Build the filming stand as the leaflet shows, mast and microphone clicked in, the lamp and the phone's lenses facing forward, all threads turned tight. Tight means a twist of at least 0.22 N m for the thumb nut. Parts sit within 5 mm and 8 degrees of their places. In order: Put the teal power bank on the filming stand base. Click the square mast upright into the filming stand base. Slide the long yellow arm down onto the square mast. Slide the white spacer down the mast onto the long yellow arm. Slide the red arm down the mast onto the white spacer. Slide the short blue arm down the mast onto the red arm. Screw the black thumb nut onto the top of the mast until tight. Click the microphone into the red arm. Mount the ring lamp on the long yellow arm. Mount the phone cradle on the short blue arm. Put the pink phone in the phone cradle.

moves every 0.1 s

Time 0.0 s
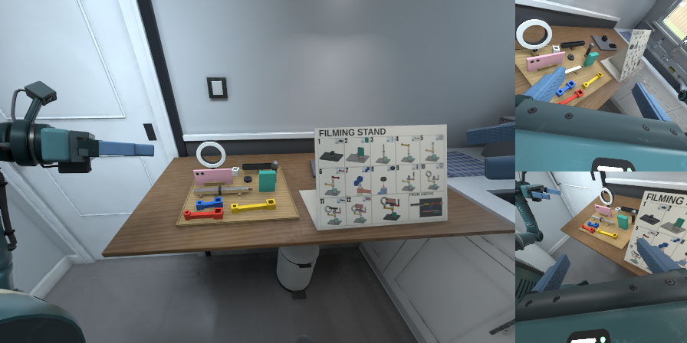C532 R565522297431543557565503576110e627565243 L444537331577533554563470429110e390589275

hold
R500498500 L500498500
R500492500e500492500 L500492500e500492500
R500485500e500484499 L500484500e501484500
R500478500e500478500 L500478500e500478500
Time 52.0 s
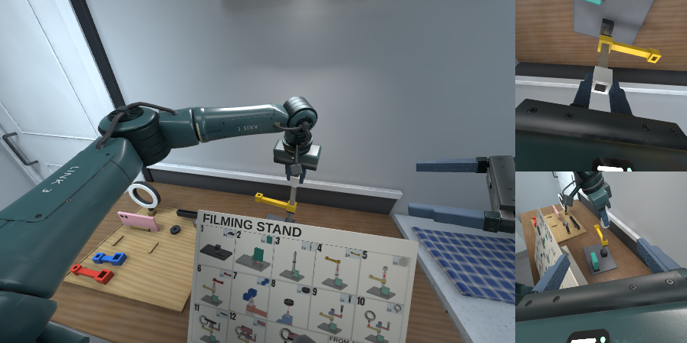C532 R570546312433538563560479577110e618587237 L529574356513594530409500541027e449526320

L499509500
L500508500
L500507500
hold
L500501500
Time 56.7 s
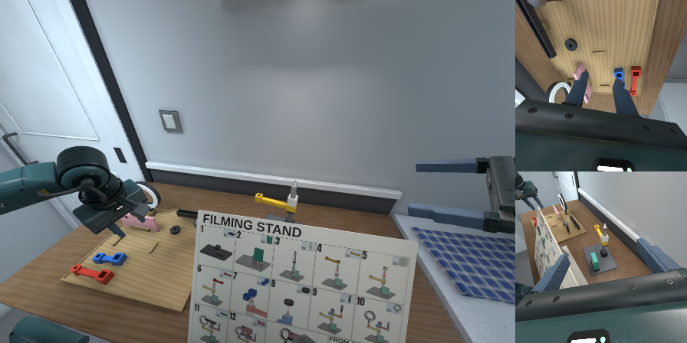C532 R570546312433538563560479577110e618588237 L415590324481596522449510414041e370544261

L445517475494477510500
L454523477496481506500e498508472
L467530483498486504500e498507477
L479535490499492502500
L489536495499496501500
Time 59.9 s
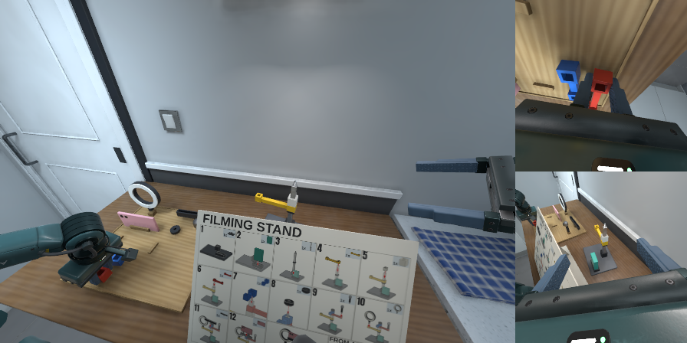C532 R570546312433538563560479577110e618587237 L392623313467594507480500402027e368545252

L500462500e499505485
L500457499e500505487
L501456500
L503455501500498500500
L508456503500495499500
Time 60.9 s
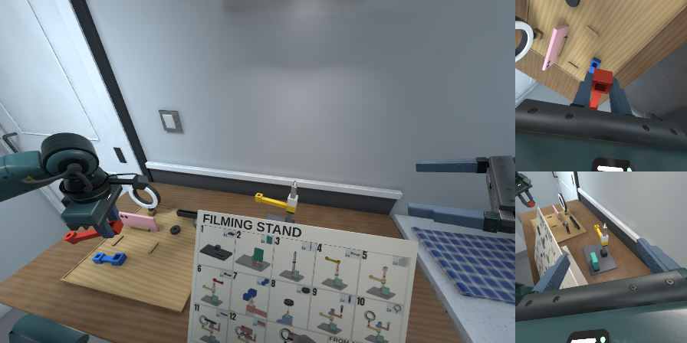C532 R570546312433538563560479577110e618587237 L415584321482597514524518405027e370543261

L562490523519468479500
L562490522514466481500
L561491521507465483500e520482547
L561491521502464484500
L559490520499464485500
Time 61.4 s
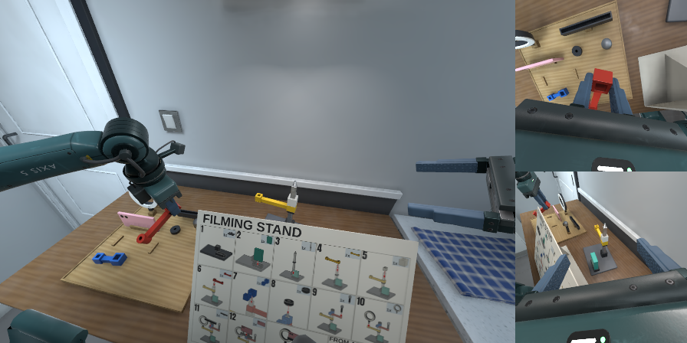C532 R570546312433538563560479577110e618587237 L448579332499597525581515444027e379535283

L560491519497464484500
L560491519497463485500
L559491519497463485500
L559491519496463485500e543488533
L559490519494464486500e545487529
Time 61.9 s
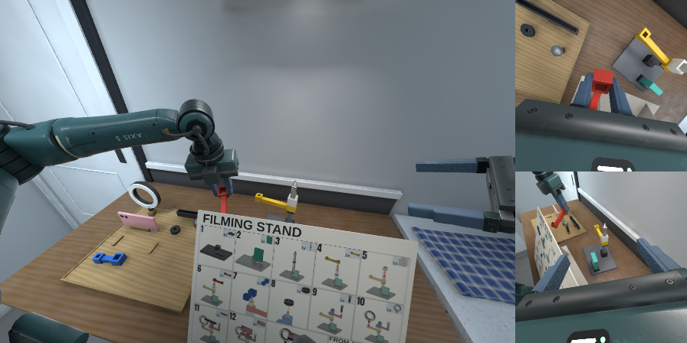C532 R570546312433538563560479577110e618587237 L480574342510597521599488509027e401528306

L559490518491464487500
L560491517485464488500
L559491516480465489500
L559490516476467490500
L558491515474468492500
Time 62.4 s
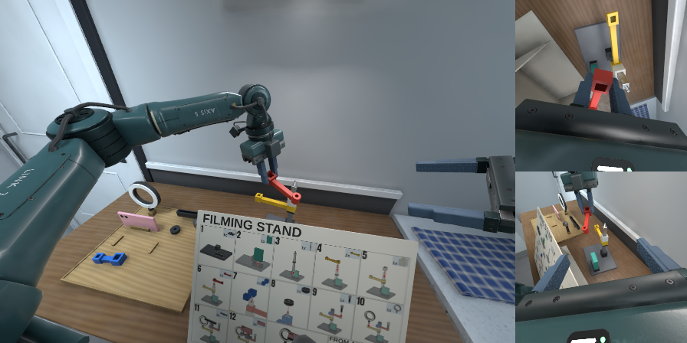C532 R570546312433538563560479577110e618587237 L512568351521598496570488571027e431526319

L554494515479469493500
L547498514486473495500
L527505509493483497500
L510511504497493499500
L500510503
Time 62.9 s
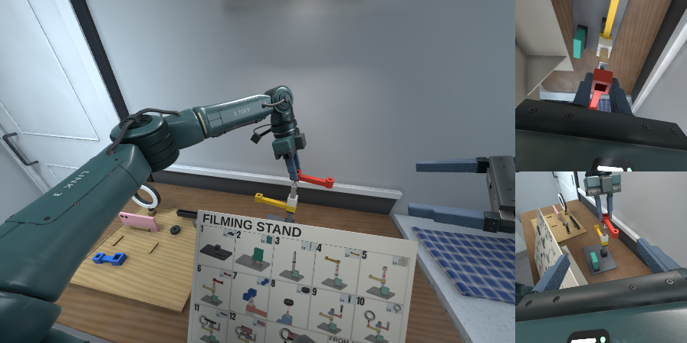C532 R570546312433538563560479577110e618587237 L529570355530594486542500591027e452529321

hold
L499500500
hold
L500500500
L500505500500500499500
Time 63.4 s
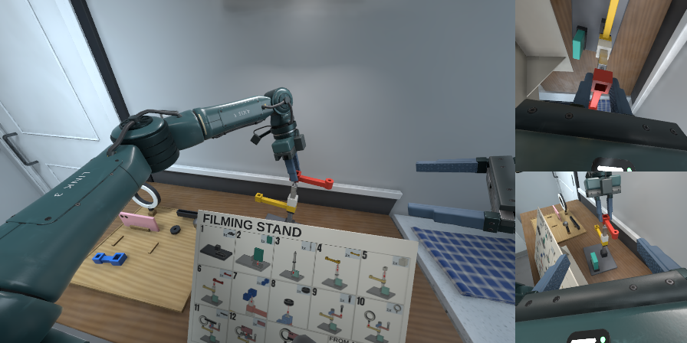C532 R570546312433538563560479577110e618587237 L529571355530594486542500591027e451529321

L501510498499500499500
L501513498
L501513499
L500512500
L500509500
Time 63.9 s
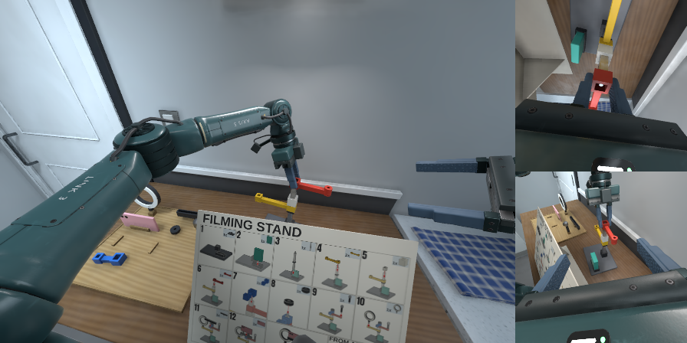C532 R570546312433538563560479577110e618588237 L530577355530594485542501591027e450533321

L500506500
hold
hold
hold
L500505500
L500512500
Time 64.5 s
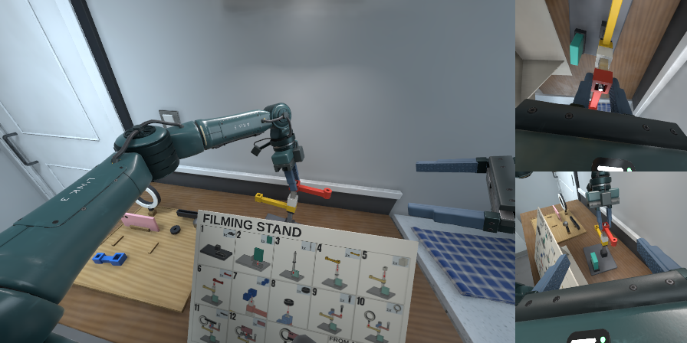C532 R570546312433538563560479577110e618587237 L530580355530594485542501591027e450534322

L500518500
L500519500
L500516500
L500510500
L499505500
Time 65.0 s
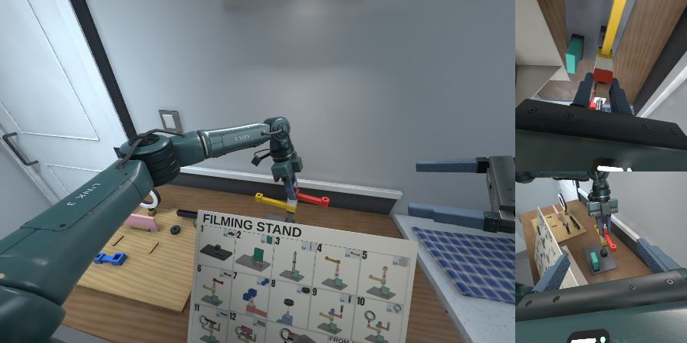C532 R570546312433538563560479577110e618587237 L530588355531594485542500591027e450538322

hold
hold
L500501500500501500511
hold
hold
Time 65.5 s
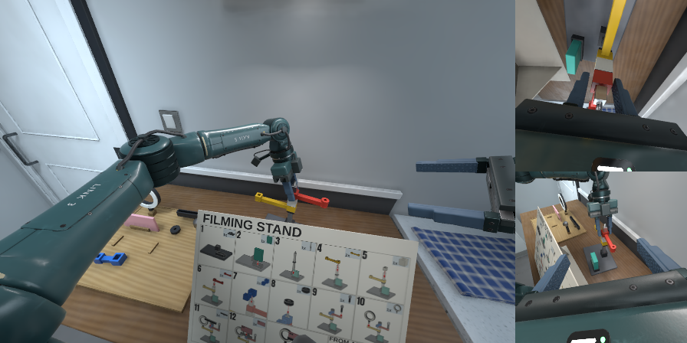C532 R570546312433538563560479577110e618587237 L530588355531594485543500590038e450538322

hold
L500498500
L500492500
L500484500
L500471500
L498460500500501500500
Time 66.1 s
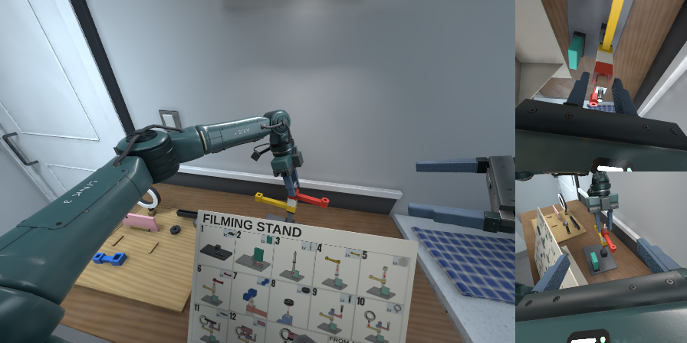C532 R570546312433538563560479577110e618587237 L529581355531594485543500590038e450535322

L492455498502505500500
L482459495505510500508
L464474494512518500500
L449492492519525501500
L441506491524528504500
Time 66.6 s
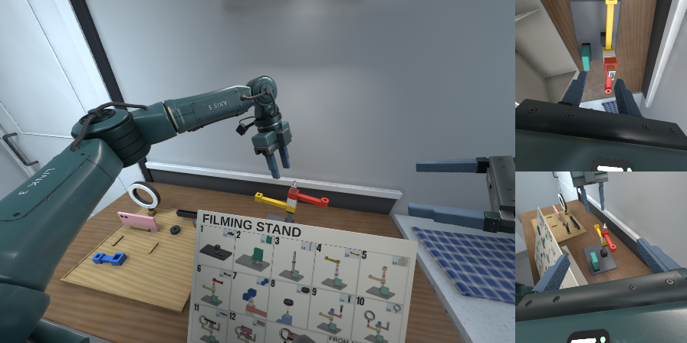C532 R570546312432538563560479577110e618588237 L515565352527596495565486575046e435526320

L439512491526529508500
L438515490523531510500e442502480
L439515489518532512500e446503476
L439516488512533512500
L440515487508534512500
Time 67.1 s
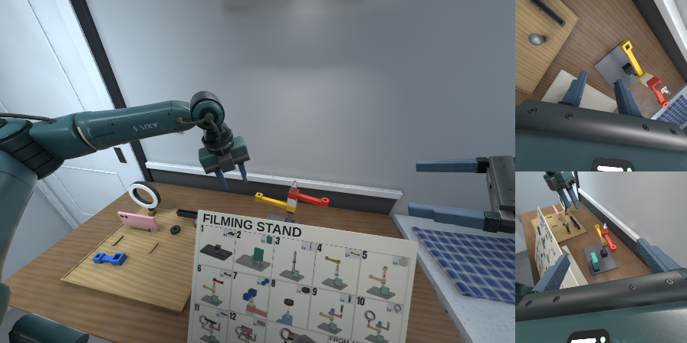C532 R570546312432538563560479577110e618587237 L481572347516597519596480519046e403528308

L439516486506534512500
L439516486504534512500
L439515486503534513500
L439515487503534513500
L439515487503535513500
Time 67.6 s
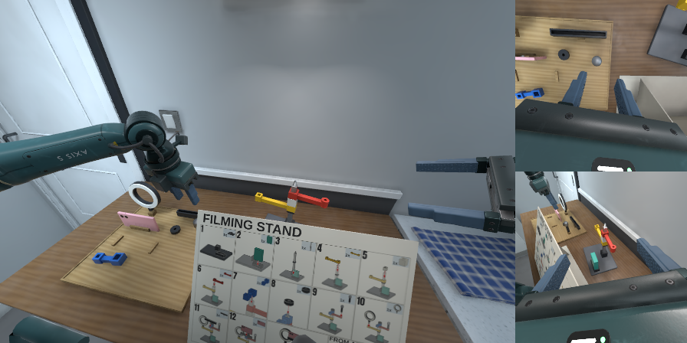C532 R570546312432538563560479577110e618587237 L448580340507598520590503456046e381536288

L438515486501535512500
L440515485497535508500
L441515484493537503500
L441515484491538498500
L443516484492537495500
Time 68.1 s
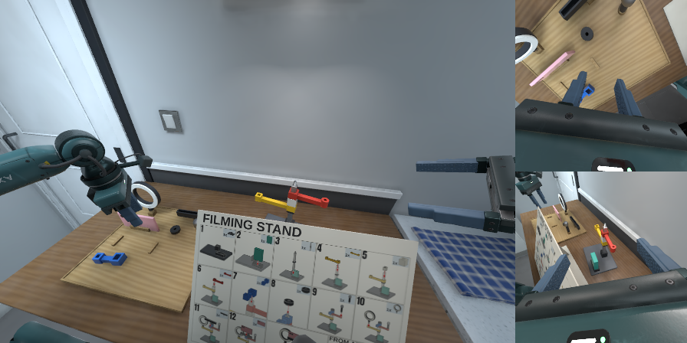C532 R570546312433538563560479577110e618587237 L416589332510599509542504409046e370543264

L449521485495533495500
Re500500500 L456526488499528496500e497507479
L467532492501521499500
L479536495502513501500
L489537497501507501500
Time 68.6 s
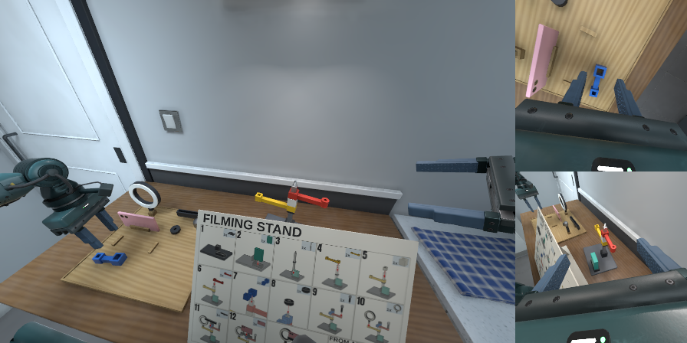C532 R570546312433538563560479577110e618587237 L395604326517598499498499400046e368545253

L495534499501503500500
L499527500
L500520500
L500510501
hold
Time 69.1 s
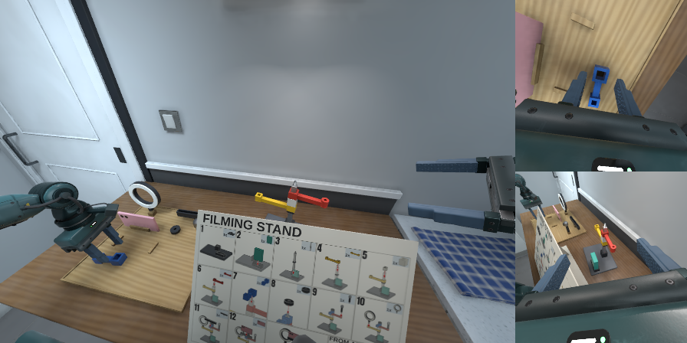C532 R570546312433538563560479577110e618587237 L394617326518598499496500400046e368545255

hold
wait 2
L501505499
L501512499500501500500
L501519499
L501524499
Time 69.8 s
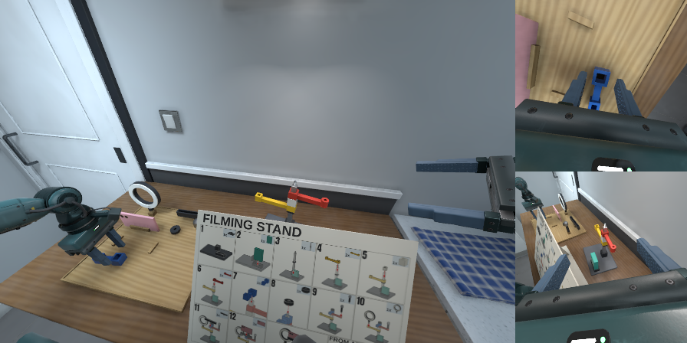C532 R570546312433538563560479577110e618587237 L394621325518598499495500400046e369545256

L500520500
L500514500
L500506500
hold
hold
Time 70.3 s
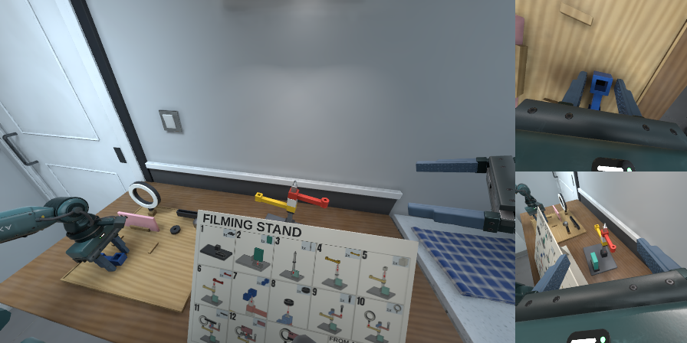C532 R570546312433538563560479577110e618587237 L394628325518598499495500400046e369545258

L500500500499500500460
L500500500499500500460
L500500500500500500460
hold
hold
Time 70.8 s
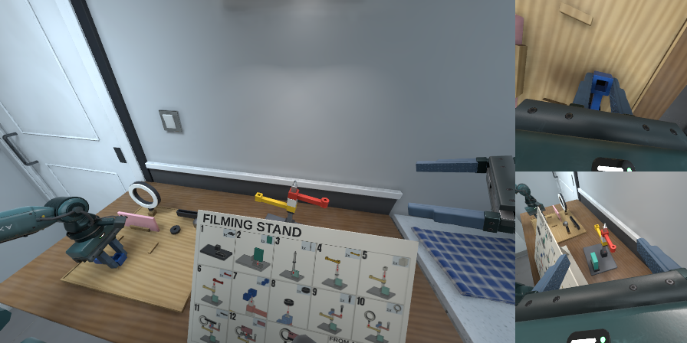C532 R570546312433538563560479577110e618587237 L394628325518598499495500400027e369545258

hold
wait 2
L500492500
L500483500
L501471500
L501461500e499502489
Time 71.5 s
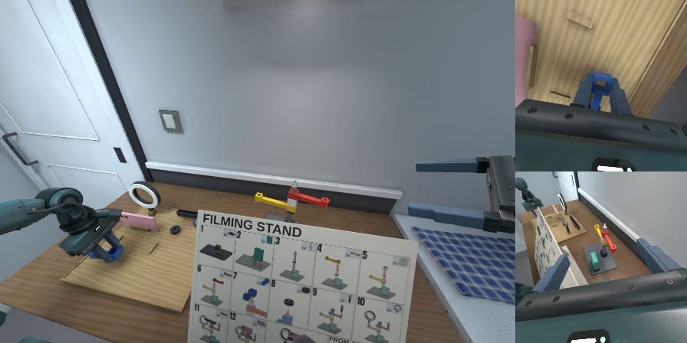C532 R570546312433538563560479577110e618587237 L394618325518598499495500400027e369544256

L500455501e499503490
L501454501e499502493
L505454501500499499500e500501499
L512454503500497500500e501501505
L524458506501494501500
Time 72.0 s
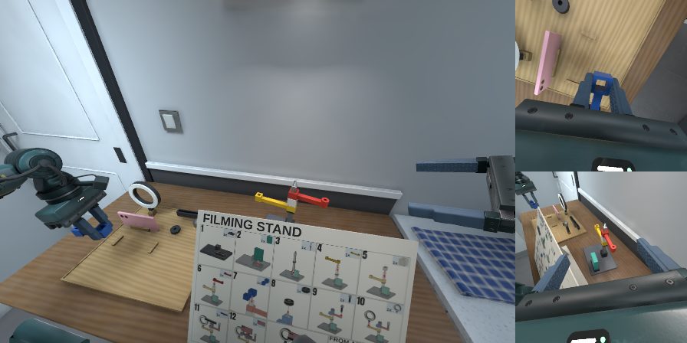C532 R570546312433538563560479577110e618587237 L398593326517599500498501400027e368545253

L536463510503490503500
L547472513507486507500
L555480516512484510500
L558485518515482509500
L559486518515482505500
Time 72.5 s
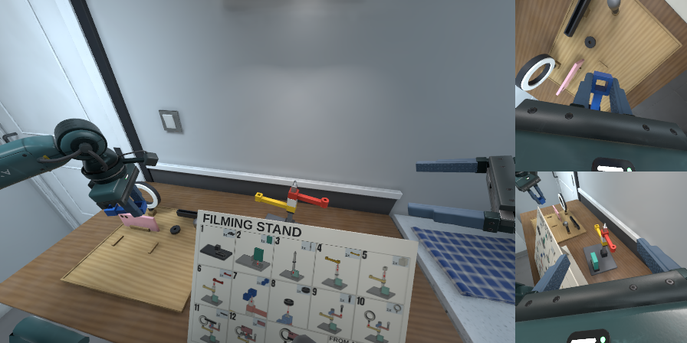C532 R570546312433538563560479577110e618587237 L425581334500598522524521405027e371541268

L560486516511483499500
L562486514506485494500e525483548
L564487513502486491500
L563486514501486489500
L562487513500486489500
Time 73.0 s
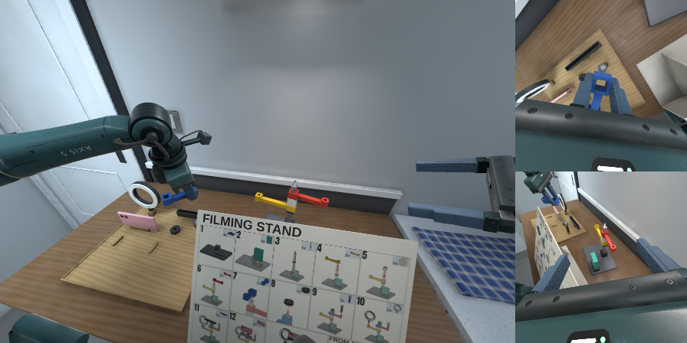C532 R570546312433538563560479577110e618587237 L458573342504595530552524418027e386533294

L563486513500486489500
L563486513500487489500e543486534
L563486513499487490500e545486530
L561487513497487491500e549488527
L562487513495487492500e553490524
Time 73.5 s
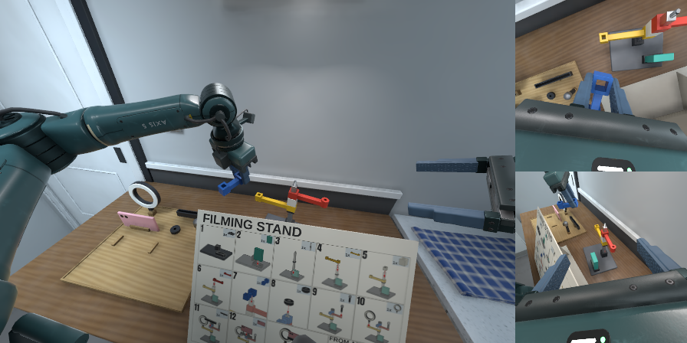C532 R570546312433538563560479577110e618587237 L493566349513595529574510433027e411526312

L562486512492486494500e560489521
L560487511490486498500
L558489511491486501500
L555493510493486503500
L542508508496489502500
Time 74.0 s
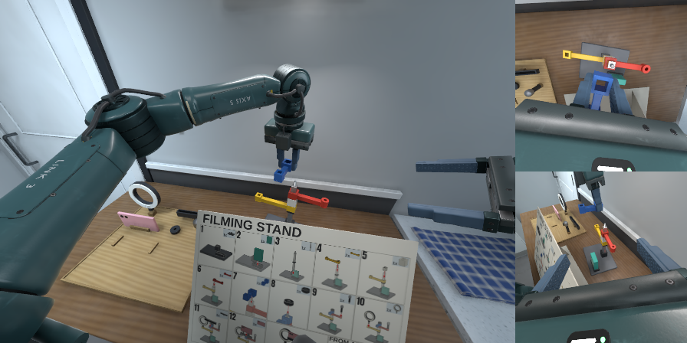C532 R570546312433538563560479577110e618587237 L524561354507598517589501454027e447521319

L528523506499492501500
L513526505
L503520502
L499511500
L499503500
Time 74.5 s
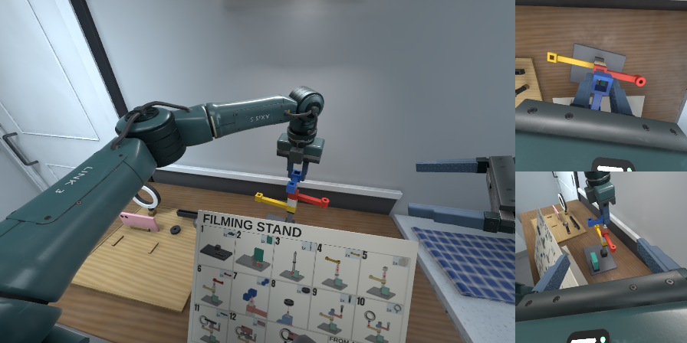C532 R570546312433538563560479577110e618588237 L529571356506598517591501459027e456526320

hold
hold
L499505501498500500500
L499510501
L499513500498500499500
L499514500
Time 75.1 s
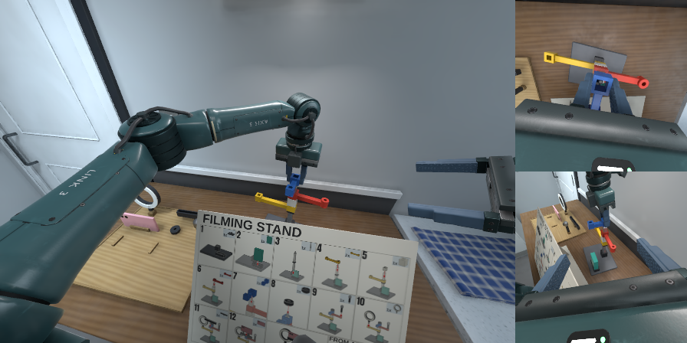C532 R570546312433538563560479577110e618588237 L529575356507599514591499459027e455528320

L499513500500500500500
L500511500
L500510500
L500510500
L500509500
